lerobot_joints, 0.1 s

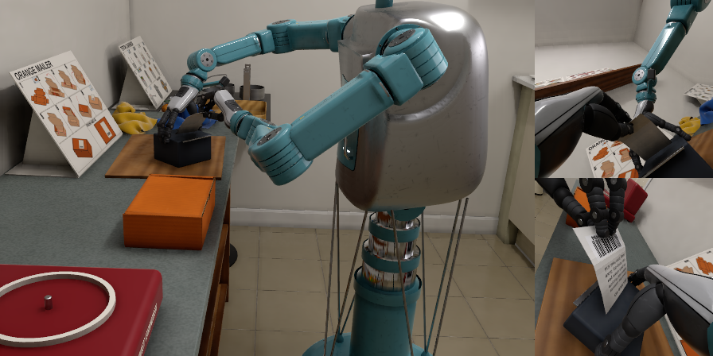R joints 87 58 -93 91 102 -43 -22, 545 -257 877, -5 6 -100, 67 74 1, 96, tips 15 -20 119, 21 112 121, 5 110 123. L joints 62 10 -94 97 -58 -46 108, 477 -187 962, 61 -67 -43, -29 32 -90, 0, tips 15 -43 124, 21 -53 126, 4 -54 125. Torso joints 273. Base. Camera 423 1317 1317, -7 -94 -33, -100 6 4
{"right_j1.pos": 87.5, "right_j2.pos": 58.3, "right_j3.pos": -93.1, "right_j4.pos": 91.0, "right_j5.pos": 101.5, "right_j6.pos": -42.9, "right_j7.pos": -22.3, "right_grip.pos": 100, "right_thumb_x.pos": 14.7, "right_thumb_y.pos": -19.9, "right_thumb_z.pos": 119.1, "right_index_x.pos": 21.3, "right_index_y.pos": 112.1, "right_index_z.pos": 120.6, "right_middle_x.pos": 4.7, "right_middle_y.pos": 110.1, "right_middle_z.pos": 122.7, "left_j1.pos": 62.4, "left_j2.pos": 9.5, "left_j3.pos": -93.8, "left_j4.pos": 97.1, "left_j5.pos": -58.4, "left_j6.pos": -45.5, "left_j7.pos": 108.2, "left_grip.pos": 0, "left_thumb_x.pos": 15.3, "left_thumb_y.pos": -42.8, "left_thumb_z.pos": 124.1, "left_index_x.pos": 21.3, "left_index_y.pos": -52.7, "left_index_z.pos": 125.6, "left_middle_x.pos": 4.1, "left_middle_y.pos": -54.0, "left_middle_z.pos": 124.6, "t1.pos": 272.9, "forward.pos": 0.0, "left.pos": 0.0, "turn_left.pos": 0.0}

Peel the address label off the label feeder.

{"right_j1.pos": 87.3, "right_j2.pos": 57.6, "right_j3.pos": -92.7, "right_j4.pos": 90.0, "right_j5.pos": 103.0, "right_j6.pos": -44.4, "right_j7.pos": -25.7, "right_grip.pos": 100, "right_thumb_x.pos": 0.6, "right_thumb_y.pos": 7.4, "right_thumb_z.pos": 123.2, "right_index_x.pos": 23.6, "right_index_y.pos": 87.8, "right_index_z.pos": 126.7, "right_middle_x.pos": 6.2, "right_middle_y.pos": 99.1, "right_middle_z.pos": 124.0, "left_j1.pos": 64.9, "left_j2.pos": 12.8, "left_j3.pos": -92.4, "left_j4.pos": 105.1, "left_j5.pos": -50.7, "left_j6.pos": -49.5, "left_j7.pos": 100.9, "left_grip.pos": 0, "left_thumb_x.pos": 16.5, "left_thumb_y.pos": -57.5, "left_thumb_z.pos": 118.8, "left_index_x.pos": 20.2, "left_index_y.pos": -41.5, "left_index_z.pos": 121.1, "left_middle_x.pos": 4.7, "left_middle_y.pos": -49.8, "left_middle_z.pos": 122.0, "t1.pos": 272.2, "forward.pos": 0.0, "left.pos": 0.0, "turn_left.pos": 0.0}
